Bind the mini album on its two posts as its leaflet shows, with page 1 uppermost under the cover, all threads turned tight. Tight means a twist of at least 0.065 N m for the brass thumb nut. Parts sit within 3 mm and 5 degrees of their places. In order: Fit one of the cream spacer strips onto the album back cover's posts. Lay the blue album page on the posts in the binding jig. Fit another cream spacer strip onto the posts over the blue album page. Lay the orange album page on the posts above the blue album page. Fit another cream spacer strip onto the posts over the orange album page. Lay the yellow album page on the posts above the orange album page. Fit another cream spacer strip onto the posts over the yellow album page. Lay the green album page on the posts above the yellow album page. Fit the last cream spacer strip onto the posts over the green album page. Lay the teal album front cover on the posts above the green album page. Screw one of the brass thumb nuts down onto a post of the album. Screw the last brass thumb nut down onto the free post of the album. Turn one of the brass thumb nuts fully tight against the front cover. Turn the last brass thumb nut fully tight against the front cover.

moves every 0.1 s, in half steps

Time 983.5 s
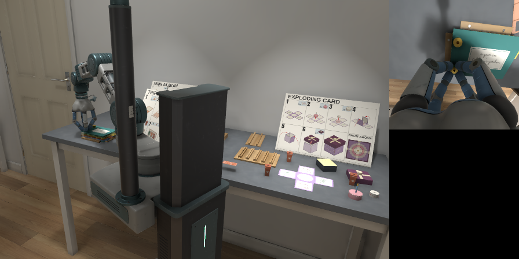C519 R357623601500600500545500411014t500484658i517500658m500517658r483500659e403534551

Rt500504497i493500496m500495496r507500496
R500502500500508500500t500507497i490500495m500492495r510500495
R500500500500548500500
R500498500500592500500t500504498i493500497m500494498r507500497
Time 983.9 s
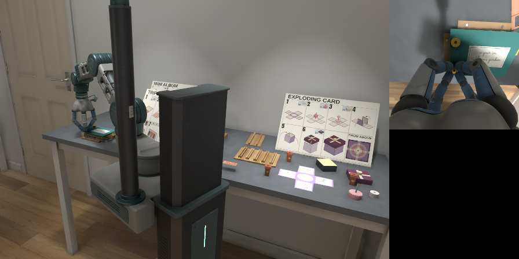C519 R357623601500600500532500405013t500484657i516500657m500516657r484500658e402534550

R500500500500614500500i494500497m500495498e488498488
R500500500500618500500t500504498i493500497m500494498
R499500498500618500500t500505498i492500497m500493497r508500496
R500500500500618500500i492500496r509500496
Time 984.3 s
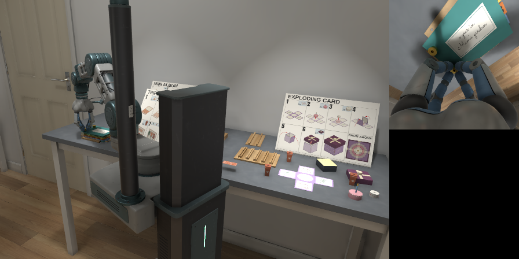C519 R357623601500600500460500408013t500484657i516500657m500516657r484500658e400534549

R500500500500618500500
R500500500500618500500
R500500500500618500500
R500500500500618500500
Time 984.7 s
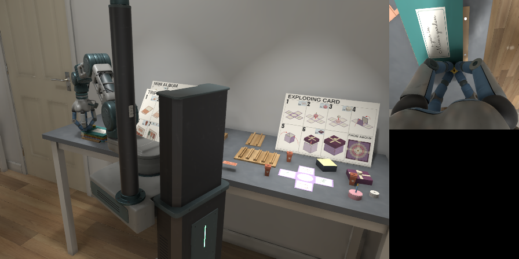C519 R357623601500600500402500481013t500484657i516500657m500516657r484500658e399535547

R500500500500618500500
R500500500500618500500
R500500500500618500500
R500500500500618500500
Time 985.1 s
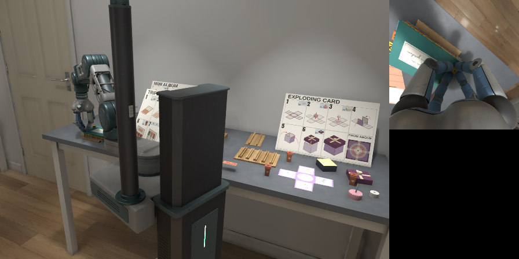C519 R357624601500600500422500563013t500484657i516500657m500516657r484500658e397535546

R500500500500618500500
R500500500498618501500e491514491
R500500500498618501500
R500500500500618500500
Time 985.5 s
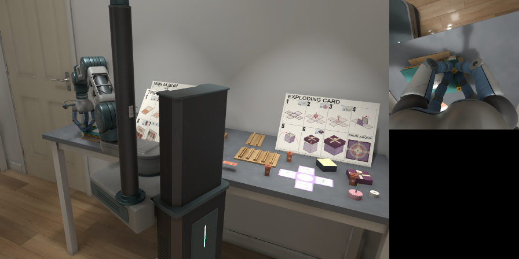C519 R357624601500600500497500600013t500484657i516500657m500516657r484500658e396538544

R500500500500618500500
R500500500500618500500
R500500500500618500500
R500500500500618500500
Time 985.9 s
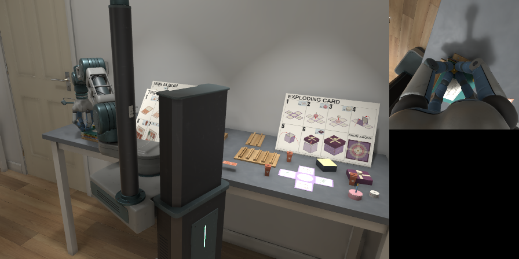C519 R357624601500600500567500574013t500484657i516500657m500516657r484500658e395539543

R500500500500618500500
R500500500500618500500
R500500500500618500500
R500500500500618500500t500504498i494499497m500494497r507499497
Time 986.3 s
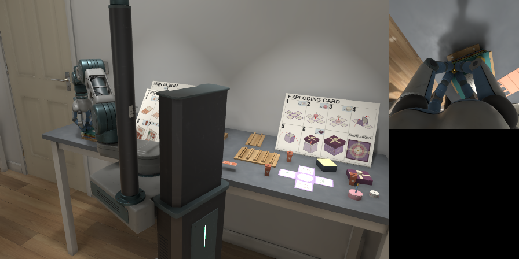C519 R357624601500600500600500497013t500484657i516500657m500516657r484500658e394540542

R502500499500618500500t500501499i498500499m500498499r502500499
R502500499500610500500t500499500i501500500m500501500r499500500e495512494
R500500500499570498500t500497500i503500500m500503500r497500500
Rt500495500i505500500m500505500r495500500
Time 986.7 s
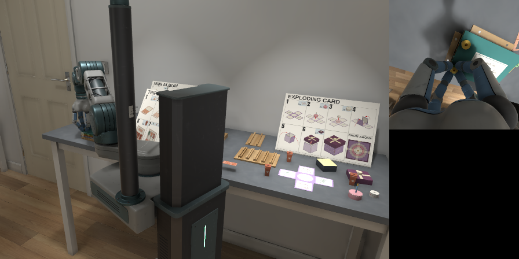C519 R357624601500600500565500424016t500482657i518500658m500518658r482500658e394542541

R501500502500504500500
Rm500503500r496500500
hold
R499500498500474500500
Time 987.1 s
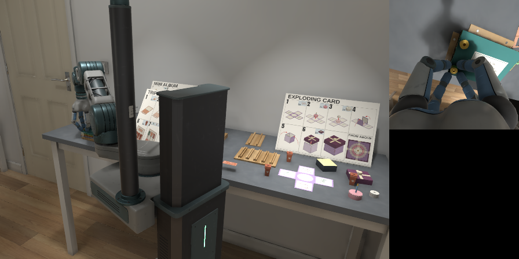C519 R357623601500600500564500423024t500478657i522500658m500521658r478500658e394542541

R500498500500428500500
R500498500500394500500r500500499
R500500500500382500500
R500500500500382500500
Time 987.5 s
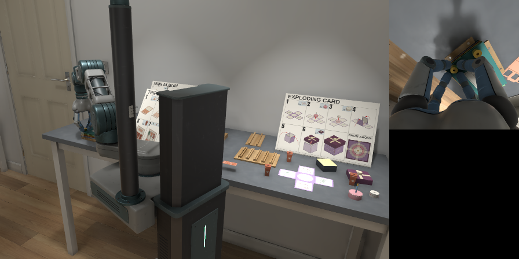C519 R357623601500600500595500468025t500478657i522500658m500522658r478500658e394540542

R500498500500382500500
R500498500500382500500
R500500500500382500500
R500500500500382500500
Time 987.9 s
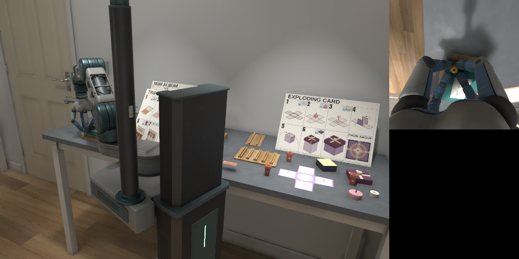C519 R357623601500600500580500561025t500478657i522500658m500522658r478500657e395538543

R500500500498382501500e504498503
R500500500498382501500
R500500500500382500500
R500500500500382500500
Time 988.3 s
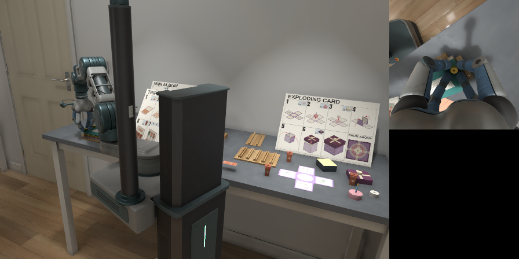C519 R357623601500600500516500599025t500478657i522500658m500522658r478500657e396537544

R502500499500382500500
R500500500500382500500
R500500500500382500500
R500500500500382500500
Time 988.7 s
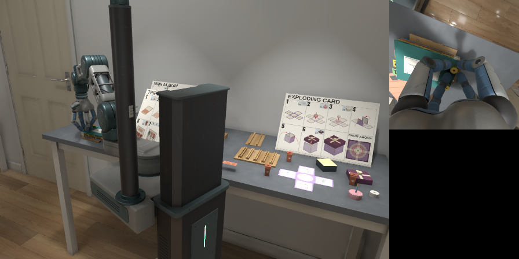C519 R357623601500600500427500569025t500478657i522500658m500522658r478500657e397536545

R500500500500382500500
R500498500500382500500
R500500500500382500500
R500500500500382500500
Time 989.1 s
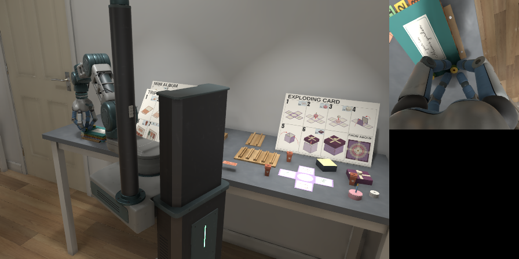C519 R357623601500600500401500489025t500478657i522500658m500522658r478500657e399534547

R500500500500382500500
R500500500500382500500
R500500500500382500500e504500503
R500498500500382500500
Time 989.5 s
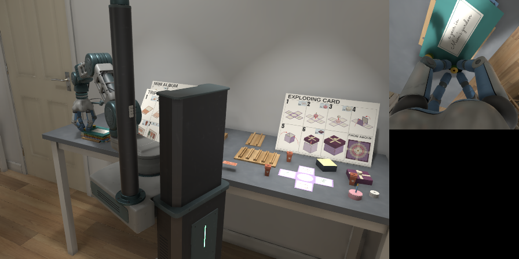C519 R357623601500600500444500417025t500478657i522500658m500522658r478500657e400534548

R500498500500382500500
R501500502500382500500t500505500i495500500m500495500r504500500
R501502502500382500500
R499502498500408500500t500505500i495500500m500495500r504500500
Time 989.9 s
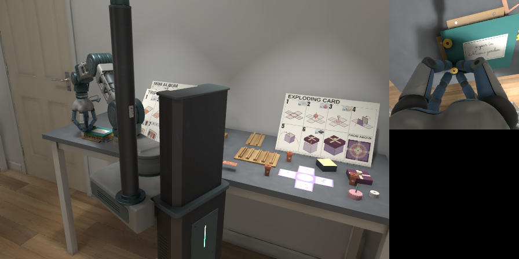C519 R357623601500600500527500404018t500482658i519500658m500519658r480500657e402534550

R499500498500454500500t500505500i494500500m500495500r504500500
R500500500t500501500i499500500m500497500r504500501
Rm500500499r504500500
Rt500504498i494500497m500494497r503500498
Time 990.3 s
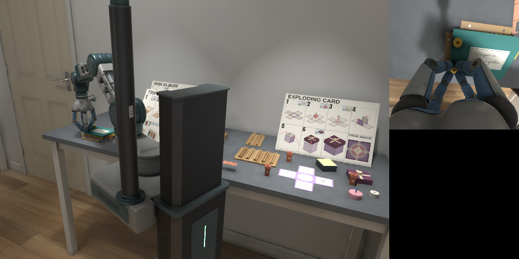C519 R357623601500600500546500411015t500483658i517500658m500517659r483500658e402534550

R500502500500508500500t500506497i491500496m500492496r504500497
R500502500500548500500m500493497
R500500500500592500500t500505498i493500497
R500500500500614500500i493500497m500493497r505500498
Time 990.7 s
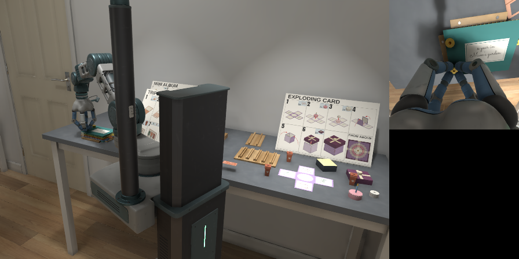C519 R357624601500600500514500401013t500484657i516500658m500516658r483500657e402534550

R500500500500618500500t500505498i492500496m500492496r506500497
R500500500500618500500i491500496m500491496
R500500500500618500500
R500500500500618500500r506500497
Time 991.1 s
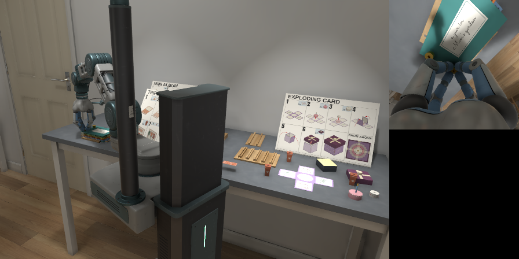C519 R357624601500600500434500425012t500485657i515500658m500516658r484500657e400534548

R500500500500620500500i492500496
R501500502500620500500
R501500502499618498500
R500500500499618498500e486510489
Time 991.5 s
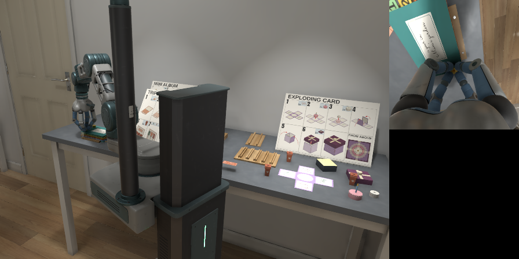C519 R357623601500600500400500503012t500485657i515500658m500516658r484500657e399535547

R500502500500618500500
R502500499500618500500
R502500499500618500500
R500500500500620500500
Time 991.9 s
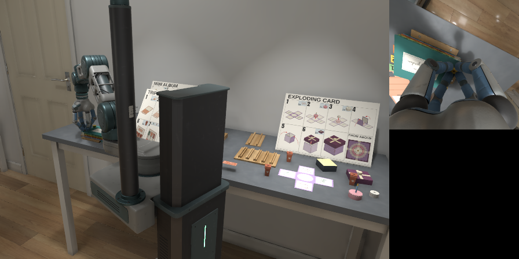C519 R357624601500600500437500578012t500485657i515500657m500516658r483500657e397536545

R500500500500620500500
R500500500500618500500
R502500499500618500500
R502500499500618500500
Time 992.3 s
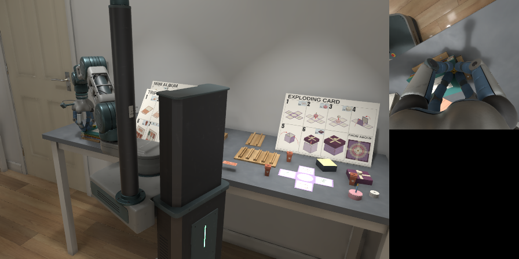C519 R357624601500600500519500598012t500485657i515500657m500516658r484500657e396537544

R500500500500620500500
R500500500500620500500
R500500500500618500500
R499500498500618500500
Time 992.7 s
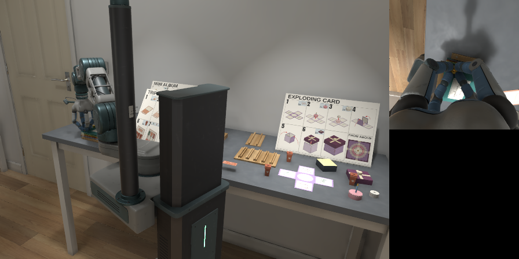C519 R357624601500600500582500557012t500485657i515500657m500516658r484500657e395539543

R500500500500618500500e495512489
R500500500500618500500
R499502498500618500500t500504498i494500497m500493497r505500498
R500502500500618500500t500501499i498500499m500498499r502500499
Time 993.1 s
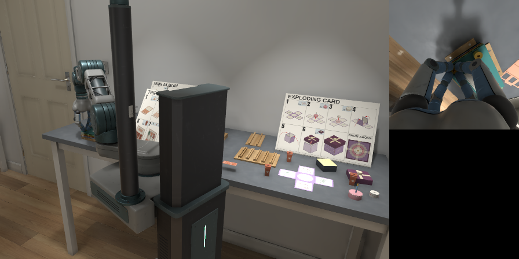C519 R357624601500600500593500464012t500485657i515500657m500516658r484500657e394541542

R500500500500612500500t500499500i501500500m500501500r499500500e495516494
R499500498500572500500t500497500i503500500m500503500r497500500
Rt500495500i505500500m500505500r495500500
R500500500r496500500
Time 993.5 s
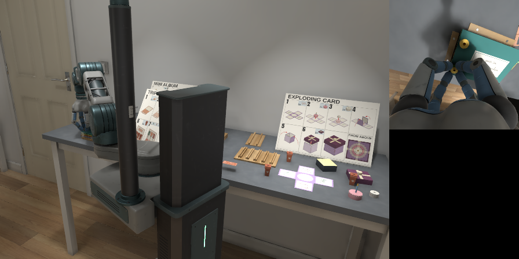C519 R357624601500600500562500422018t500481657i518500658m500519658r481500657e393543540

Rt500497500i504500500r499500500
Rr499500500
R500500500500474500500
R500498500500428500500r499500501
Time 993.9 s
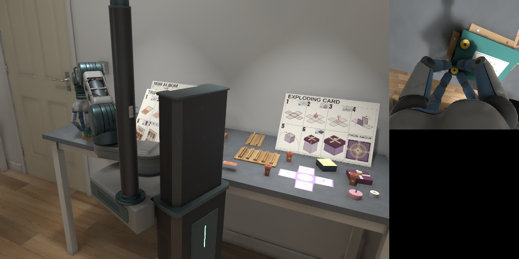C519 R357624601500600500568500426024t500479657i522500658m500522658r479500657e393543541

R501498502500396500500
R501498502500384500500
R500500500500382500500e500498500
R499500498500382500500
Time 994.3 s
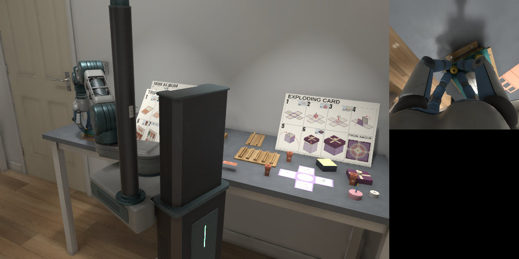C519 R357623601500600500600500498024t500479657i522500658m500522658r478500658e394541541

R500500500500382500500
R501500502500382500500
R501500502501382502500
R499500498500382500500
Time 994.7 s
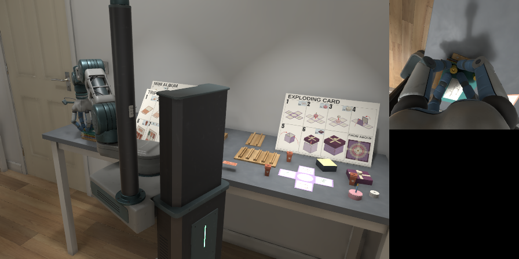C519 R357624601500600500574500567024t500479657i522500658m500522658r478500658e394539542

R500500500500382500500
R501500502500382500500
R502498499500382500500
R500498500500382500500e502498504
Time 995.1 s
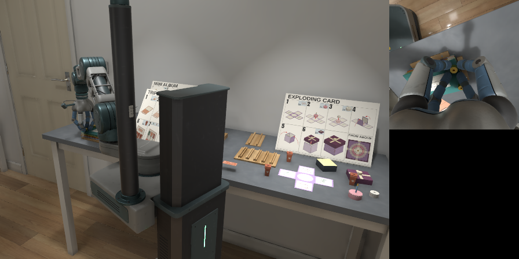C519 R357623601500600500486500599024t500479657i522500658m500522658r478500658e395537543

R500500500500382500500
R500500500500382500500
R500500500500382500500
R500500500500382500500
